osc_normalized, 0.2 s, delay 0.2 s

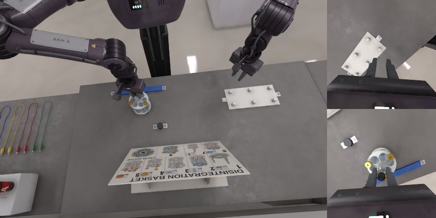R 328 -126 129, 0 0 -100, -41 -91 0, 23. L 330 338 156, 0 0 -100, -84 -54 0, 25. Base. Camera 708 6 790, -40 -2 -92, 14 99 -9

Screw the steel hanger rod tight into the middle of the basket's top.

[0.003, 0.000, 0.004, -0.003, 0.001, 0.660, 0.58, 0.000, 0.000, 0.000, 0.000, 0.000, 0.000, 0.55, 0.000, 0.000, 0.000]
